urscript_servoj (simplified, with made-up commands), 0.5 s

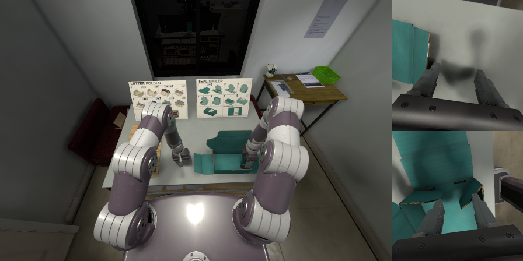R joints 21 48 23 98 -8 17 -102, 378 -320 69, -11 0 -99, -99 2 11, 53. L joints -14 58 17 97 49 16 -33, 397 54 36, -10 -19 -98, -2 98 -19, 67. Torso joints 851. Base. Camera 17 -3 869, 61 -2 -80, -4 -100 0
right: servoj([0.3665, 0.8301, 0.4088, 1.7111, -0.1460, 0.2921, -1.7745])
right: rq_move(111)
left: servoj([-0.2524, 1.0039, 0.3016, 1.6947, 0.8553, 0.2825, -0.5760])
left: rq_move(74)
set_torso([0.851])
set_base([0.000, 0.000, 0.0000])

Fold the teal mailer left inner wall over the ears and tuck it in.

right: servoj([0.3720, 0.8459, 0.4127, 1.7055, -0.1237, 0.2738, -1.7992])
left: servoj([-0.2672, 1.0449, 0.2917, 1.6729, 0.8334, 0.2655, -0.5404])
set_base([0.000, 0.000, -0.0001])
